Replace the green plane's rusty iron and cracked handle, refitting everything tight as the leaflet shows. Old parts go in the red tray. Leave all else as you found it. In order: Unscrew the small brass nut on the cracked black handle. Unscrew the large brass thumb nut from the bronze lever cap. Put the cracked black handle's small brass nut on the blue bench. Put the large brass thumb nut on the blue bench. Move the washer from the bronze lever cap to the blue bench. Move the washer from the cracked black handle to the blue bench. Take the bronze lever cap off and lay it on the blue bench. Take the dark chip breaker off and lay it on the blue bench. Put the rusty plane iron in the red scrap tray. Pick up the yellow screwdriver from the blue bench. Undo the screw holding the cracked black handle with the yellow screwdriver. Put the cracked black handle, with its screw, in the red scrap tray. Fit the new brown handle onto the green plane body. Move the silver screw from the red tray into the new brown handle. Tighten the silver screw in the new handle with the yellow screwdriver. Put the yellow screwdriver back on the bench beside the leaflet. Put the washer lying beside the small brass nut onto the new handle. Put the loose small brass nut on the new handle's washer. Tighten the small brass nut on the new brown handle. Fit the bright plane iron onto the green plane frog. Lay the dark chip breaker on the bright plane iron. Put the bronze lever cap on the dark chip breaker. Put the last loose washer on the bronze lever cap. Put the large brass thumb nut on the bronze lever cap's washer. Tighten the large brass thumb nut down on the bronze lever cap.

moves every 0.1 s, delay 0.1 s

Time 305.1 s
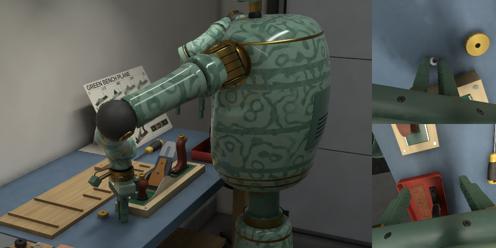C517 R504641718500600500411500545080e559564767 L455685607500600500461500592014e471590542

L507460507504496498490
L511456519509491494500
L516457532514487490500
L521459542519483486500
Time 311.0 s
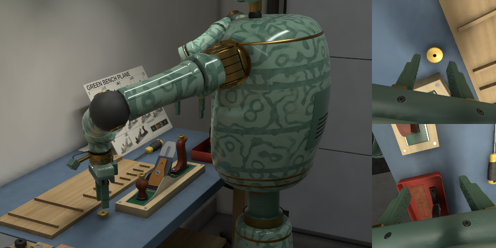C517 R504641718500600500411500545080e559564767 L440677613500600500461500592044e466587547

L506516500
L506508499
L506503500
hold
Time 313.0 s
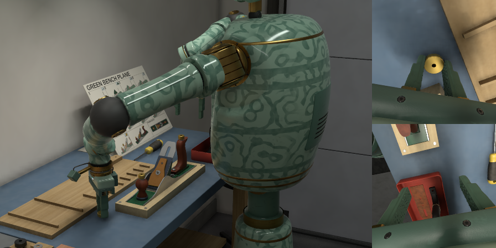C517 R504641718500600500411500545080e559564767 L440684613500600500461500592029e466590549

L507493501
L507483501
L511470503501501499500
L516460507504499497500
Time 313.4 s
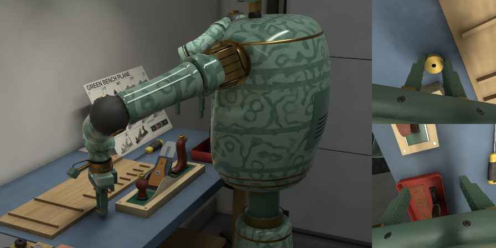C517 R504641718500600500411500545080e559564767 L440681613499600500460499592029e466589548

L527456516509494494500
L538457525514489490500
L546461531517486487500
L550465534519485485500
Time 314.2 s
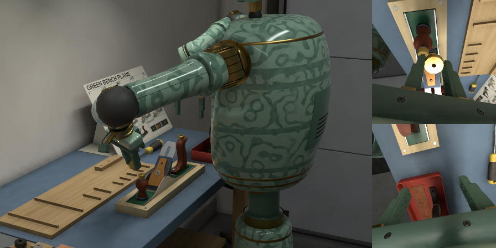C517 R504641718500600500411500545080e559564767 L464653633521589540427486567029e472582537

L522516522512484481500
L515515513508489487500
L509510506504494493500
hold
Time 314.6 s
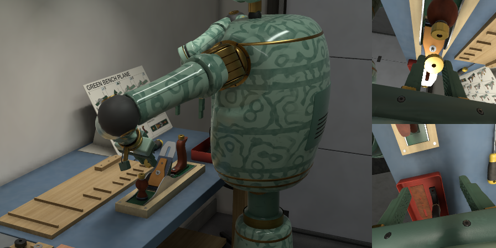C517 R504641719500600500411500545080e559564767 L473656643532573561412499548029e473587538

hold
hold
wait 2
L504503498
hold
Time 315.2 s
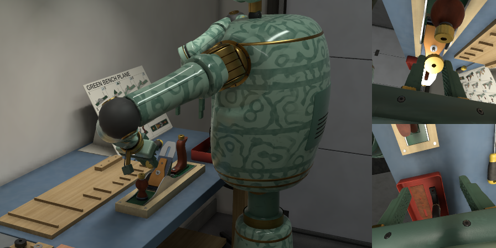C517 R504641718500600500411500545080e559564767 L474657644532571563411500546029e473588538

hold
hold
L505508502
L507513506
L509517510
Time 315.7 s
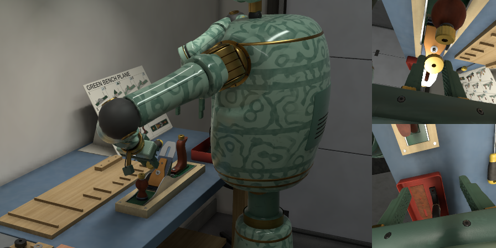C517 R504641718500600500411500545080e559564767 L475658644533571563411500546029e473589538

L510518510
L509516509499500501500
L508513506499501502500
L506510505
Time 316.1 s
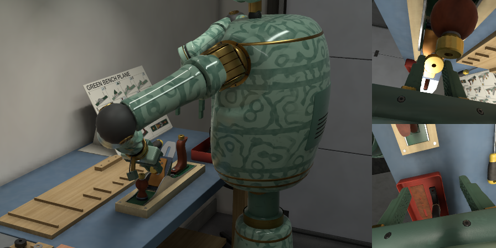C517 R504641718500600500411500545080e559564767 L477664649533571563411500546029e470593543

L505509504
hold
L504506500
hold
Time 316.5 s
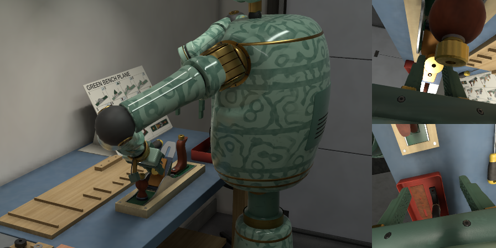C517 R504641719500600500411500545080e559564767 L478666651533570563411501546029e469595546

hold
L503504498507518518500
L503504498514534533500
L503504498517541539500
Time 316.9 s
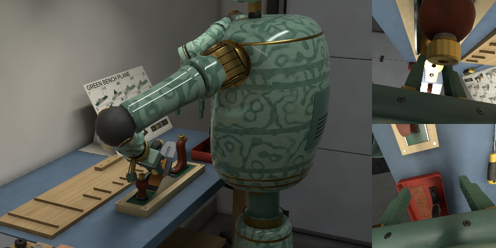C517 R504641719500600500411500545080e559564767 L478666651533570563420485558029e469595546

L503504498515535534510
L503503498503508509509
L503503498490478482500
L503502499483463468500
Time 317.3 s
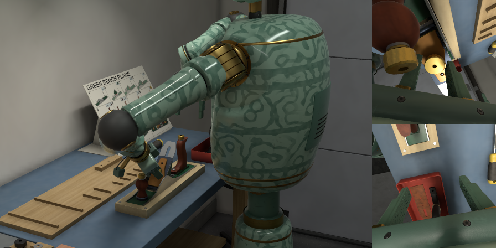C517 R504641718500600500411500545080e559564767 L478666651533571563446459574038e471597545

L503503499481460465500
L503503499481459464500
L503504498482460466500
L503504498485468473500
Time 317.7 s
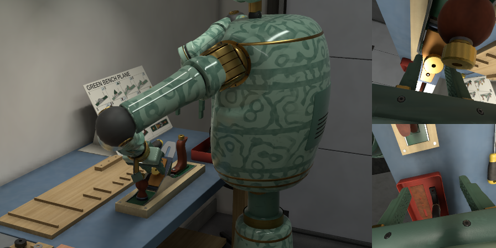C517 R504641719500600500411500545080e559564767 L478666651533570563407514532038e469595546

L503503498489477480500e484496524
L504503499491483484500e473477535
L503503500491484487462e468465543
L500505498498502507500e481486531
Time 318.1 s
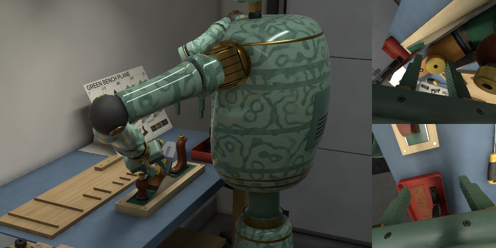C517 R504641718500600500411499545080e559564767 L479666651535569564413549495037e465589549

L502505497508526529500e497513512
L502505497515540541500
L501505497517543543500
L501505497517542542500
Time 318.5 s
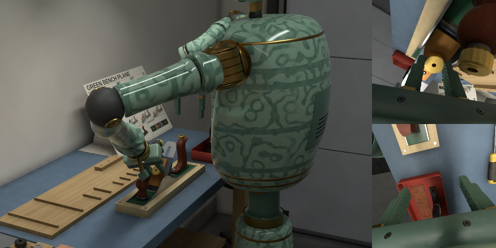C517 R504641718500600500411499545080e559564767 L478666651533571563406517530029e463586552

L501505497517541541500
L501505497517540540500
L501505497517539538510
L501505497506515517509
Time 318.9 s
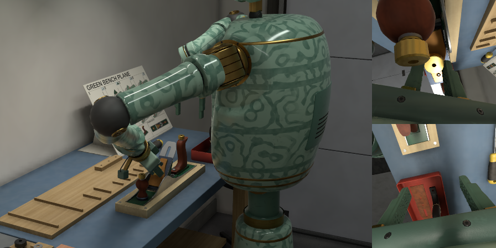C517 R504641719500600500411500545080e559564767 L478666651533571562445461574029e466590549

L501504498492483489500
L503503499484465471500
L503504499482461467500
L502504498482461468500e486496523
